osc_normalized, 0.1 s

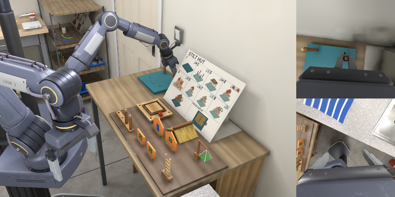R 290 -402 303, 0 0 -100, -50 -87 0, 110. L 579 543 94, 35 23 -91, 54 -84 0, 14. Base. Camera 511 -907 827, -5 84 -54, 100 6 0

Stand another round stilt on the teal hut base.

[0.000, 0.000, 0.000, 0.000, 0.000, 0.000, -1.00, 0.010, 0.013, -0.011, -0.001, 0.006, -0.005, 0.99, 0.000, 0.000, 0.000]
